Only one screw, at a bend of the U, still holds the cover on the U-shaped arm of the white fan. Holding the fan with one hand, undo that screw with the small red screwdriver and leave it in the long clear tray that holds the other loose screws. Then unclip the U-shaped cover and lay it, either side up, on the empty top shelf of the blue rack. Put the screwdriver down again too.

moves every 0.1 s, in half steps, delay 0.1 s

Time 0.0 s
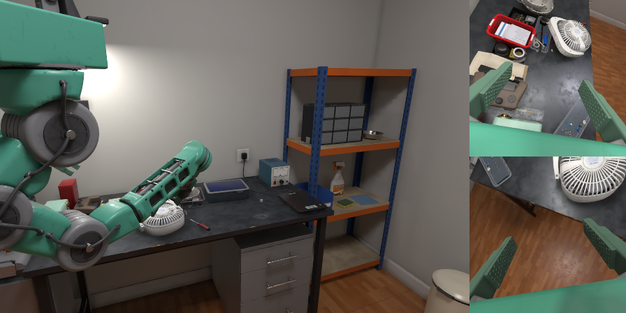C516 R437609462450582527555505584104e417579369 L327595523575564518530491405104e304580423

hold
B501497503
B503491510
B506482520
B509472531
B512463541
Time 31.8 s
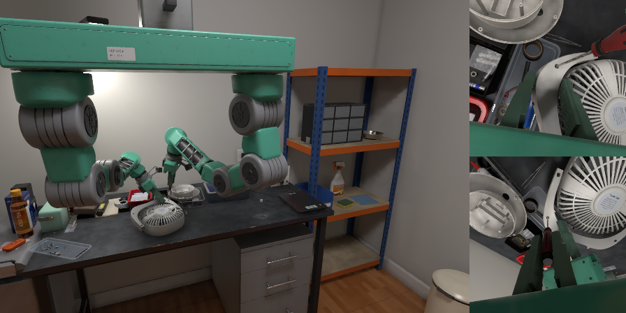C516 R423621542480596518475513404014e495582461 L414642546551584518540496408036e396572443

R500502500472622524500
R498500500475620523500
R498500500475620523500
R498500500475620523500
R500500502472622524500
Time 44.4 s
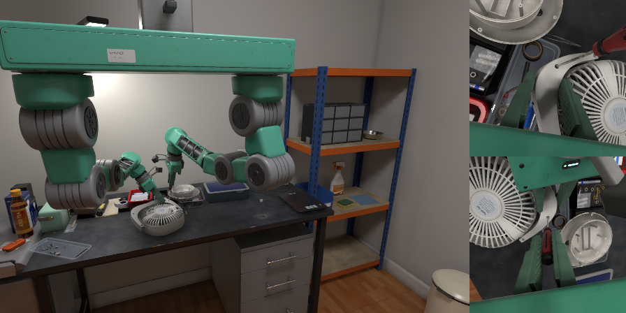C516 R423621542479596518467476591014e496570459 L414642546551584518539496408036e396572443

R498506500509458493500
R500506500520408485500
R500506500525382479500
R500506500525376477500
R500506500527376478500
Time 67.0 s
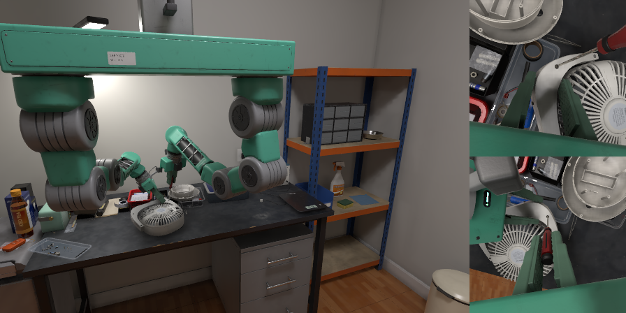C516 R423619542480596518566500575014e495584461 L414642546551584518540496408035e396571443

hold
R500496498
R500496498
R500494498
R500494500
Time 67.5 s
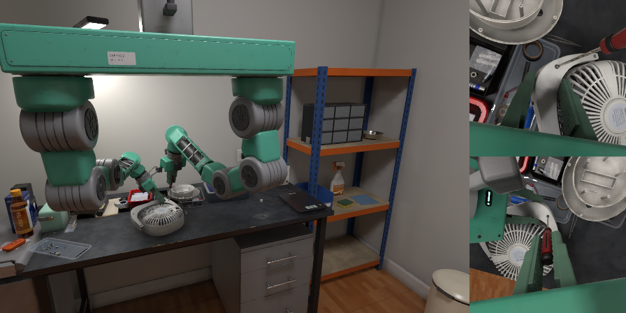C516 R424619542480596518566500575014e495584461 L414642546551584518540496408035e396571443

R502494500
R502492500
R502490498
R502490498
R500494498
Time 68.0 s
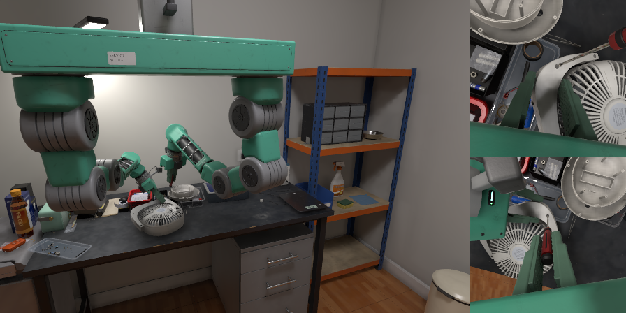C516 R424617542480596518566500575014e495583461 L414642546551584518540496408035e396571443

hold
R500500500
hold
hold
hold
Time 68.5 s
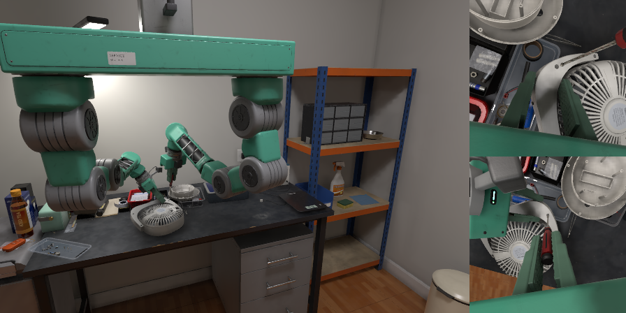C516 R424616542480596518566500575014e495583461 L414642546551584518540496408035e396571443

hold
L500498500498500500512
hold
hold
hold
hold
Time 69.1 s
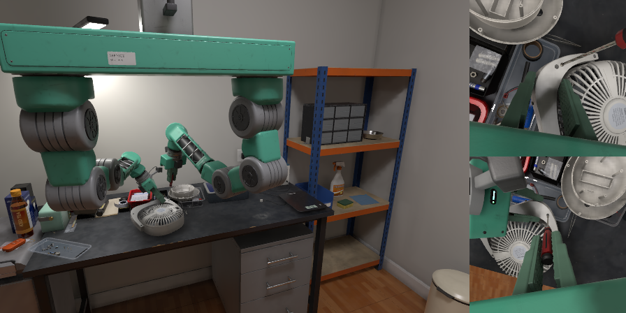C516 R424616542480596518566500575014e495583461 L414642546551584518540495408035e396571443

hold
hold
hold
L500502500
hold
hold
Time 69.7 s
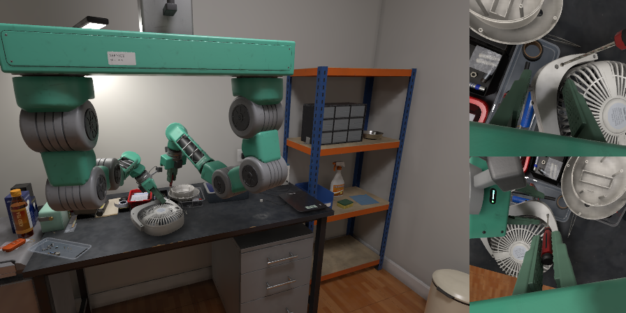C516 R424616542480596518566500575014e495583461 L414642546551584518540495408047e396571443

hold
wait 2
R502488498 L502490500
R507470495 L502470502
R509454491 L498458500502498500500
R508450489 L491460491502492500500
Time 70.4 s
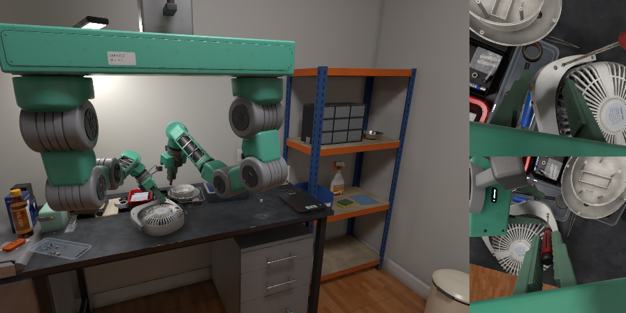C516 R425613541480596518566500575014e495582461 L414640546551584518540495408047e396570443

R500456482498506502500 L478474471502486500500
R489468476494520501500 L460484452504478501500
R478480469490534503500 L446490440508470499500e504540400
R454488451483558504500 L437490429510466499500
R432496434477582505500 L432488422510464497500
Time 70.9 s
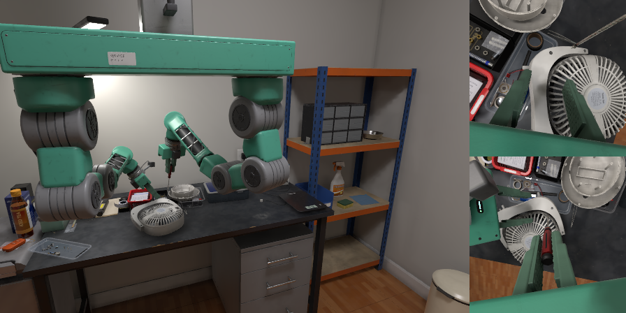C516 R423604536481597517575503566014e494579461 L407633538547583529553499415047e396574428

R418500422475598505500 L427484415511462495500
R412504419477604505500 L423490413511460493500
R413504417479608503500 L423492413513460494500
R413502417480610501500 L423496413513460492500
R413502417480610501500 L423506413513458494500
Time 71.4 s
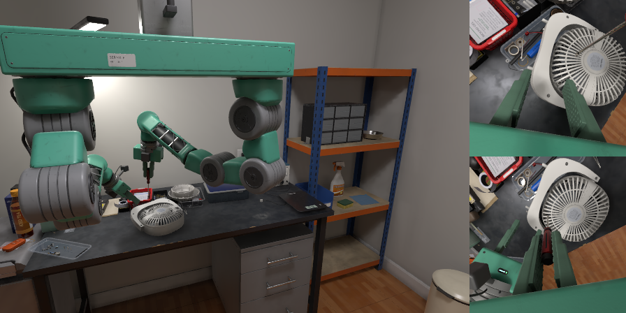C516 R404604518489599511598513488014e484570459 L388629517537577552579504438047e402576398

R413502417482608500500 L423518415511456493500
R414502419486608498500 L425532415511456495500
R414504419486608496500e432454495 L425538417510454497500
R412508419489600494500e428468494 L423544417510454497500
R412514419493586495500 L423544417513454496500
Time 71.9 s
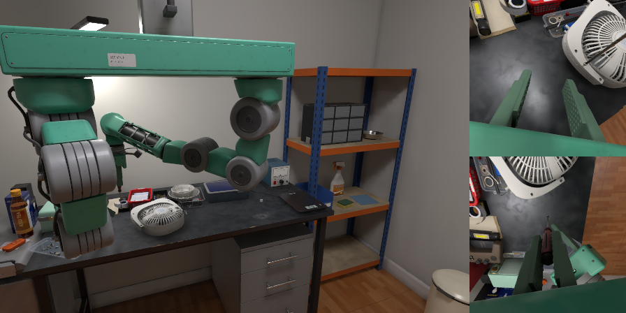C516 R381605497497600503546504411014e469558458 L368634495516569570596505474047e418580378

R412524421496554497500 L425546417515454494500
R412526421 L428542421517456494500
R412534423 L441536433515464496500
R415534428500500502500 L454526451510474497500
R431530444 L473514474506486499500
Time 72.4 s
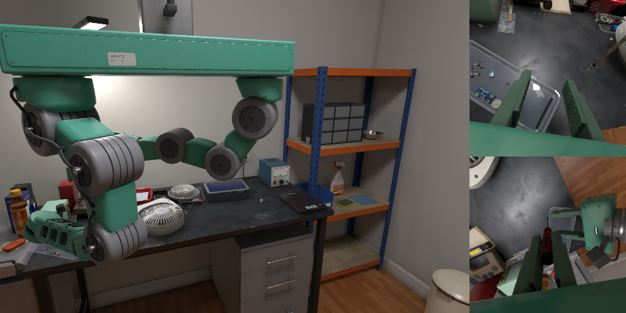C516 R359611476501600500507500400014e450550454 L350644475490559580599501512047e435583378

R447522458
R471514478
R489506492
hold
Re500534502 Le509540495
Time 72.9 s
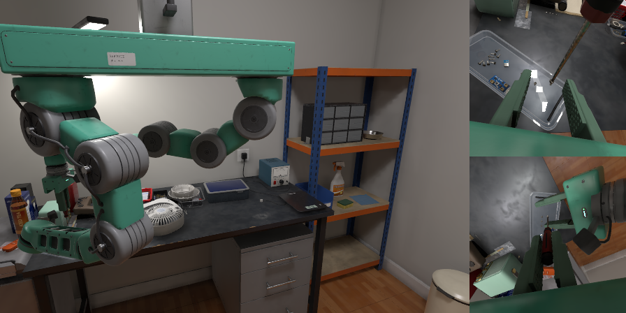C516 R347615466500600500507500400014e440544451 L346646472485557581598500518047e437583379

R500500502
hold
hold
hold
hold
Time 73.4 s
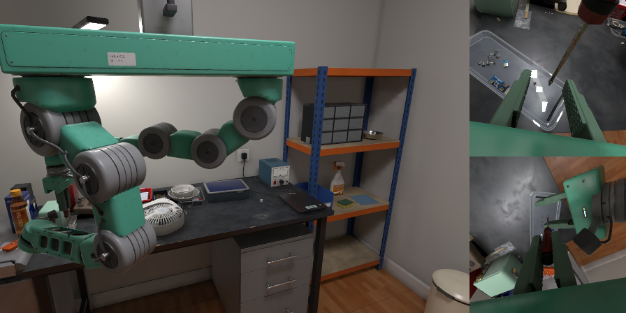C516 R347616467500600500507500400014e440546451 L346646472485557581598500518047e438588379

hold
hold
hold
L500512500500500500469
R500502500 L498526500
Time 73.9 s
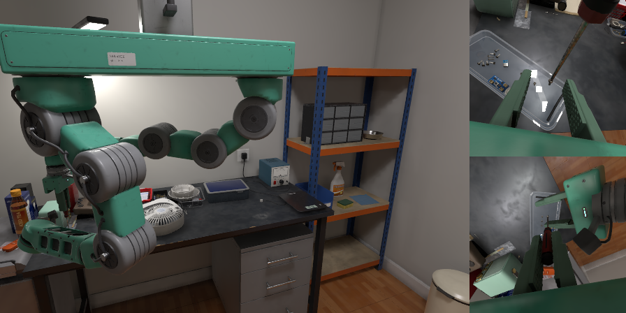C516 R347616467500600500507500400014e440546451 L346646472485557581598500518047e438588379

R500518500 L498530500
R500536500 L498526500
R500546500 L500524500
R498544500 L500522498
R500540500 L500520500
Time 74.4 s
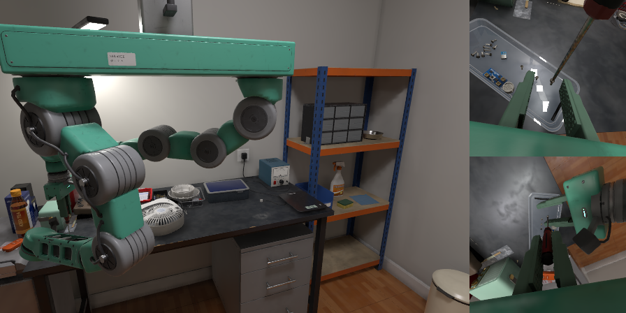C516 R347623467500600500507500400014e440547451 L346653472485557581598500518033e436590380

R500532500 L500518500
R500528500 L500512500
R500524500 L500504500
R500524500
R500524500
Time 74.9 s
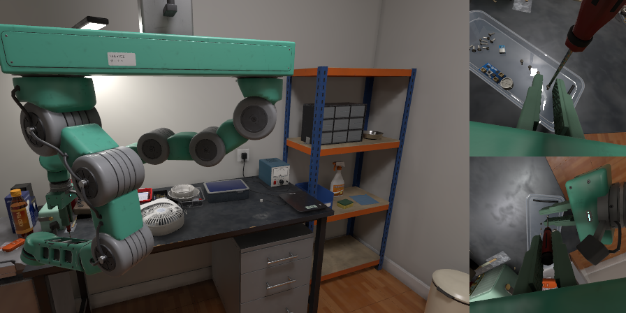C516 R347631467500600500507500400014e439550451 L346656472485557581598500518016e436590380

R500514500e498500500 Le502510498
hold
R500500500
hold
hold
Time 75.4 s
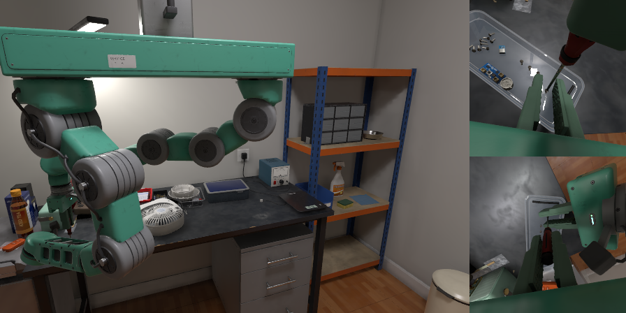C516 R347633467500600500507500400014e439550451 L346656472485557581598500518016e436592380

hold
hold
hold
hold
hold
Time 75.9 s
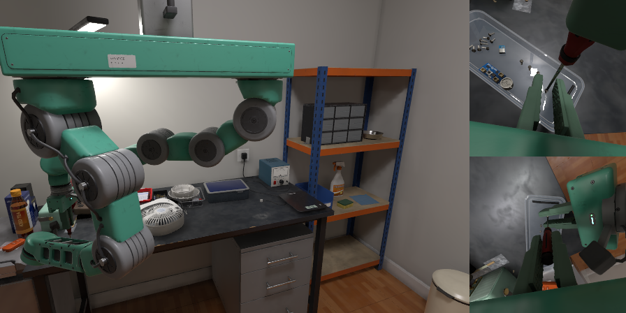C516 R347633467500600500507500400014e439550451 L346656472485557581598500518016e436592380

hold
L500502502
hold
hold
hold
L500500500500500500484
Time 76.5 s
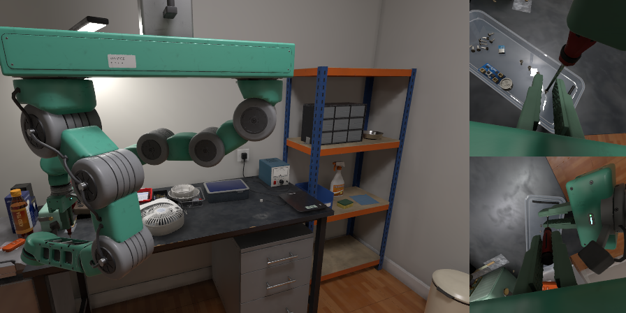C516 R347633467500600500507500400014e439550451 L346656472485557581598500518016e436592380

hold
hold
hold
hold
hold
hold
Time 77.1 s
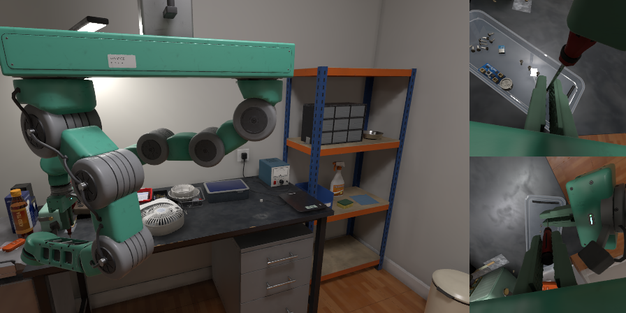C516 R347633467500600500507500400014e439550451 L346656472485557581598500518005e436592380

hold
hold
hold
hold
hold
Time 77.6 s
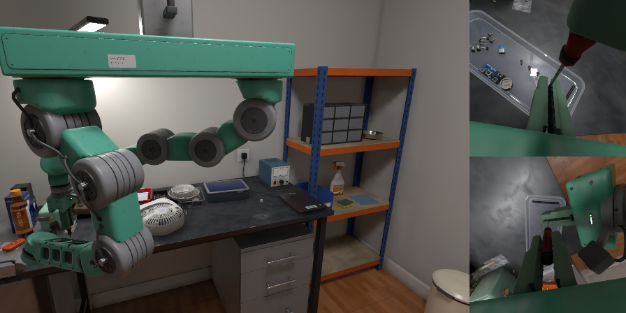C516 R347633467500600500507500400014e439550451 L346656472485557581598500518004e436592380

R498498500
R498496500e502506500
R500492500e504512501
R500490500e504516499 Le500500500
R500484500e506510501
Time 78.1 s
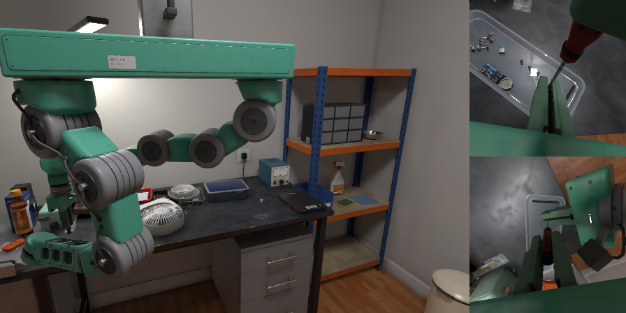C516 R347632467500600500507500400014e439551451 L346656472485557581598500518003e436592380

R500480500e506508501
R500474500e506506501 L500502500
R500472500e504506499
R500472500e504502501 L500504500
R500472500e502496500
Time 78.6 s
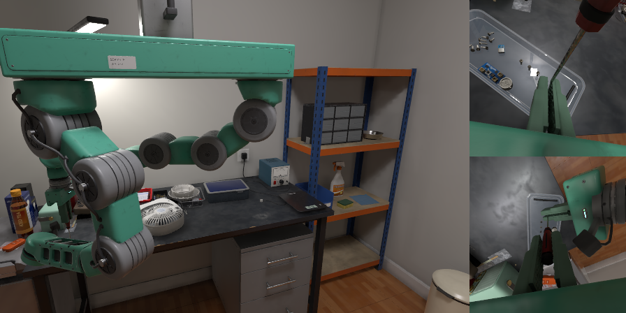C516 R347626467500600500507500400014e440554451 L346657472485557581598500518003e436592380

R500482500e502494500 L500502500
Re502496500
hold
hold
hold
R500474500 L500502500500500500514
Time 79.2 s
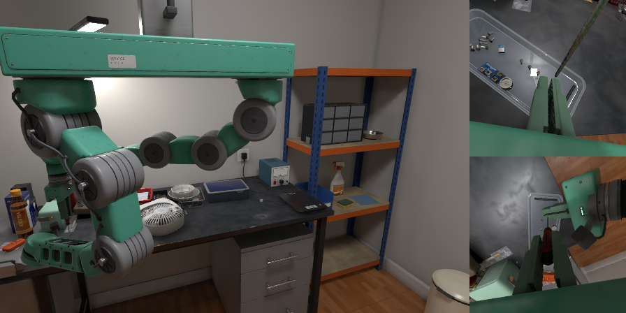C516 R347623467500600500507500400014e440553451 L346657472485557581598500518003e436592380

R504450503
R520440515504494501500e522512501
R548452529508486499500e542544502
R575470545512480500500e563570501
R589484555514476500500
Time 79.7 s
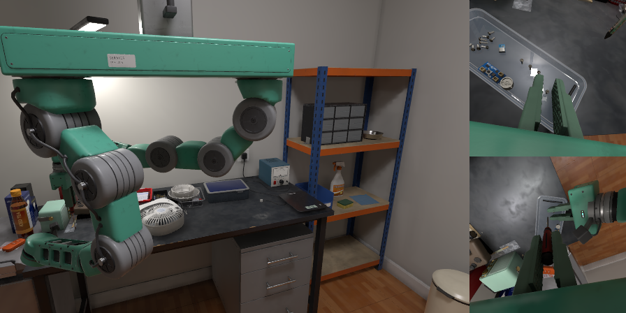C516 R353612470499600504513504401014e445556451 L346657472485557581598500518019e436592380

R601496560516474498500 L502500500
R604494563518472499500
R606496565519472497500
R606494567519470497500
R606494565519470495500 L500490500
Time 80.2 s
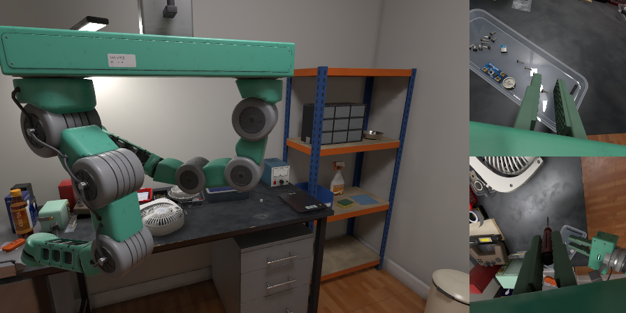C516 R379610486496598518536518409014e466574451 L346657472485557581598500518020e436592380

R606494565521472495500 L500478500e505500497
R604494565521472495500 L498466500
R606496565521472493500 L500460500
R604498563519474493500 L502454502
R605508559519474491500 L503452506
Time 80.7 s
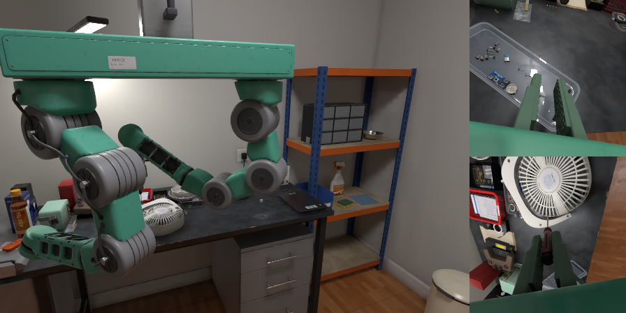C516 R406608502493594534558531425014e488586449 L346650472485557581598500518020e437591379

R605518557528466488500 L514448516495508503500
R604526553539456483500 L524444530490516511500
R602534549545452478500 L540440546488526516500
R603538545550450473500 L550436559485532518500
R603544543553452467500 L557434569485536520500
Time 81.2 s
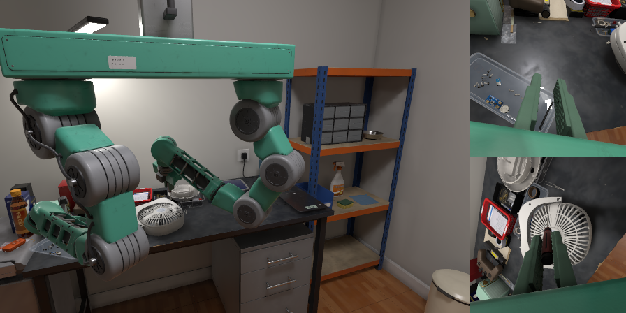C516 R432613515490582557583538460014e512597439 L352636479491561578599509505020e435588374

R603546543554454463500 L561438573487536520500
R599546540554458461500 L563456573486534516500
R598546536554460459500 L566472578482530512500
R581546527548468462500 L567488582479528509500
R560550520539478469500 L571498585479526507500
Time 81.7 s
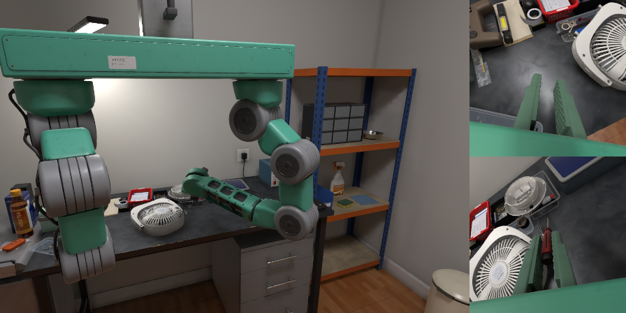C516 R458624525485553584599513509014e542594419 L369624498503572569594522473020e419590374

R537554513525488481500 L571504587479526507500
R519556509 L571506585481526505500
R510558503 L573506585481528505500
R504560503 L573508585481528503500
R502558500 L569504582482526501500
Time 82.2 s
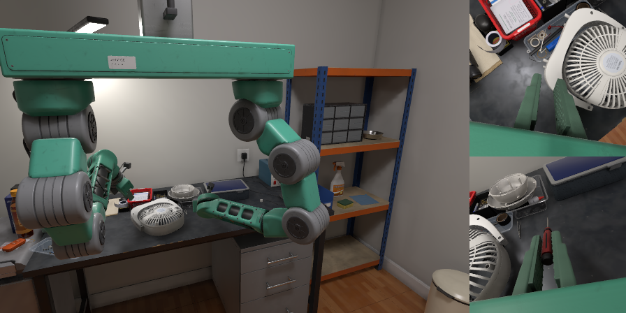C516 R465638527484542589598500517014e546592412 L387626520513584553583520448020e404593394

R500554500 L564506576484526502500
R500536498498498500500 L549514555488520502500
R500516500 L528530530494512501500
L513542510498504500500
L504546503
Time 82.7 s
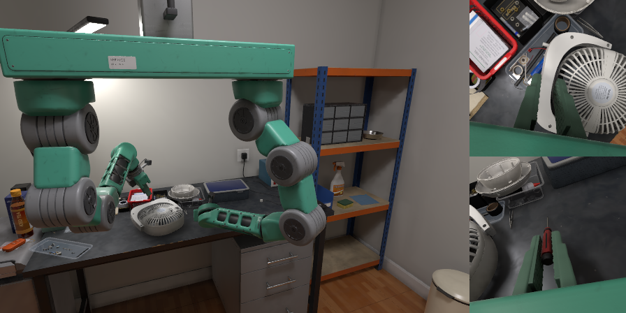C516 R465648528484543589598500518014e544594413 L400630535520589541573514433020e400590416

L500530500
L498514500
hold
hold
hold
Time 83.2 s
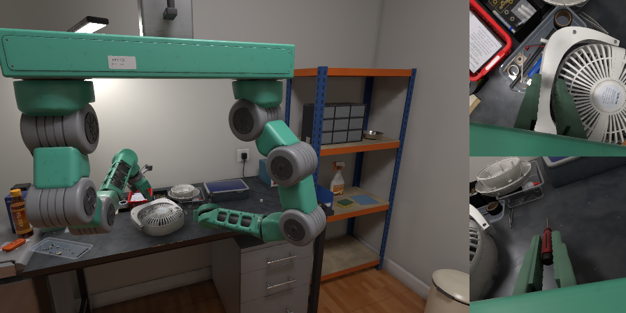C516 R465648528484543589598500518014e544594412 L400635535520589541573514433020e400591416

R500508498500500500509
R501516496
R501524494
R503530492 L500500500
R503534492
R503526494
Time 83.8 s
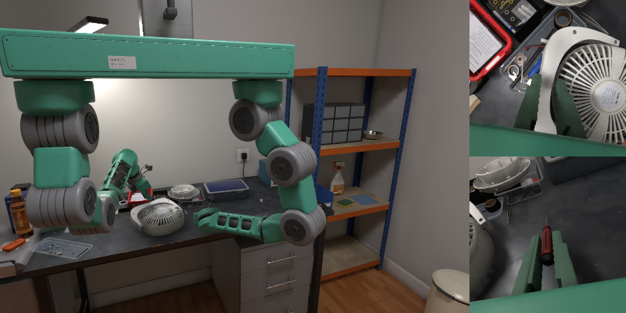C516 R465651527483542589598500518015e544595413 L400635535520589541573514433020e400591416

R501524494
R501520494
R500514498
hold
hold
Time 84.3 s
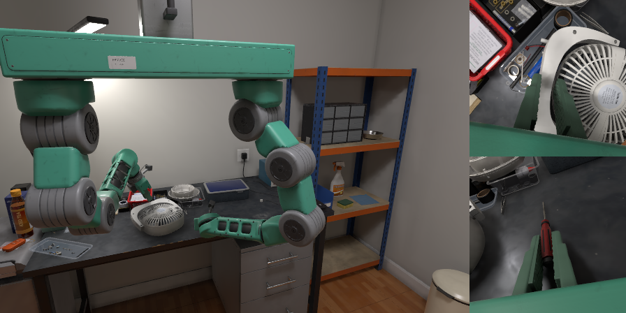C516 R465656526484542589598500518014e544596414 L400635535520589541573514433020e400591416

R500502500500500500512 L500500500500500500511
hold
hold
hold
hold
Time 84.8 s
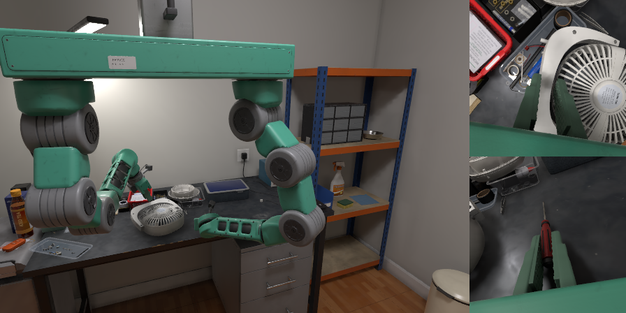C516 R465656526484542589598500518013e544596414 L400635535520589541573514433023e400591416

hold
hold
R504504503
hold
hold
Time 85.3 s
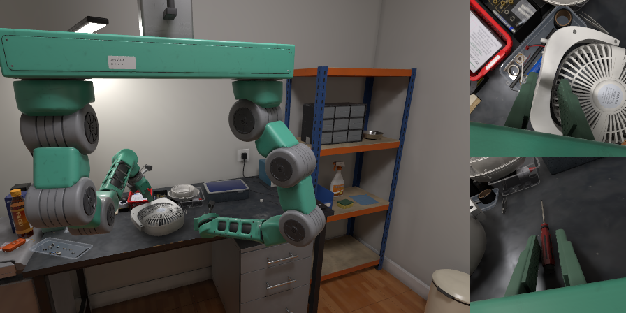C516 R465656525484542589598500518025e544596414 L400635535520589541573514433031e400591416

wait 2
R502500502
R502484502
R502462500
R501440494
R502430486
R502424482
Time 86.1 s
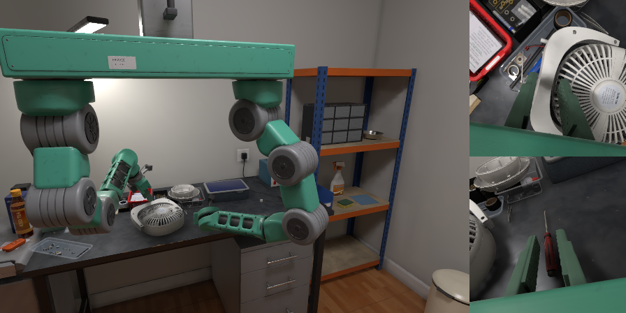C516 R465648525484543589598500518026e546594413 L400635535520589541573514433031e400591416

R501426480499502506500
R490440484492510531500e521492495 Le500498500
R479460491480518560500
R470478498470526583500
R465488501465530590500
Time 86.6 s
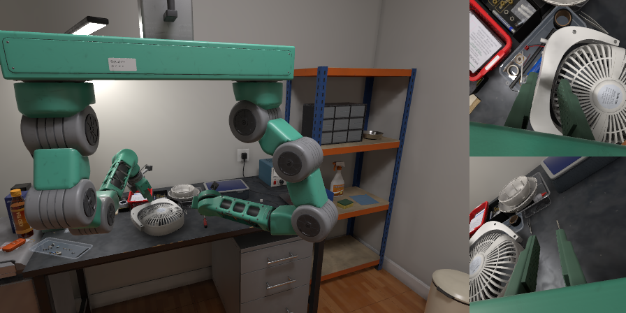C516 R463633521479546586595529508026e552590411 L400635535520589541573514433031e400591416

R465494501461532590500
R464494501459532589500
R464496501455534589500
R464496501452536586500
R466496499446536581500
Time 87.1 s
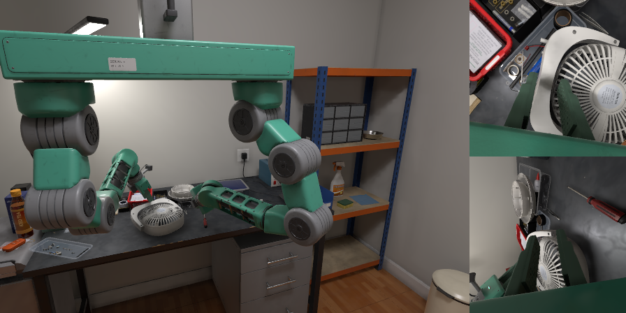C516 R454631521463552577542583464026e547591408 L400635535520589541573514433031e400591416

R466494499445538579500
R464494499441540579500
R464494499439540576500
R464494499436540572500
R466494499432542569500
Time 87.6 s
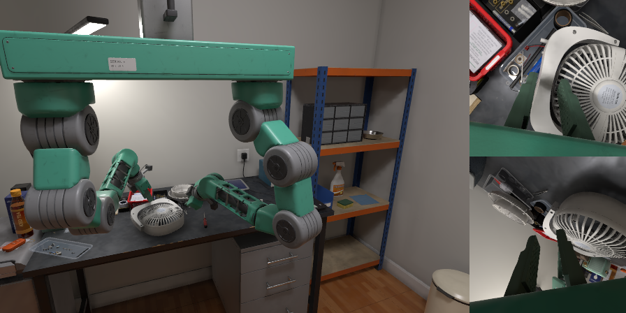C516 R445630521449557564468557424026e540594409 L400635535520589541573514433031e400591416

R464494499430542567500
R466494499429542563500
R466494497425544558500
R466492497424544556500
R466492497422544552500
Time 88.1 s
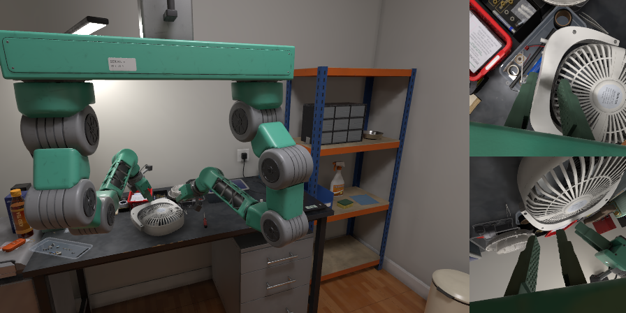C516 R436628521437560548428476435026e532596413 L400635535520589541573514433031e400591416

R466492499418544549500
R466492499415546547500
R468492500415546543500
R468492498414546539500
R468492498412544534500 L500500500
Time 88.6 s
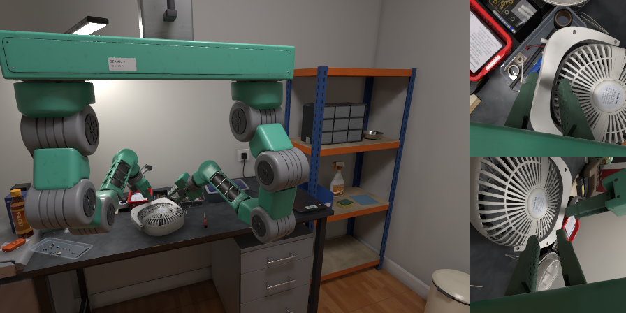C516 R427626521427561531437422505026e525598421 L400635535520589541573515433031e400591416

R468492498409544532500
R468492498407544528500
R468492498406544523500
R468490498404544521500
R470490498407542515500
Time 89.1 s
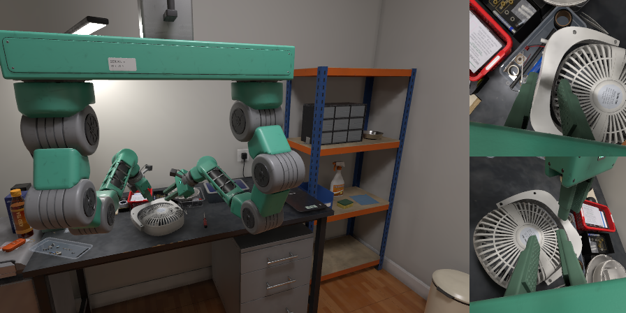C516 R419625520420559512474447581026e518597430 L400635535520589541573515433031e400591416

R472494498412538510500
R480508499434528507500
R490526499463516503500
R496540497484506502500
R498542498
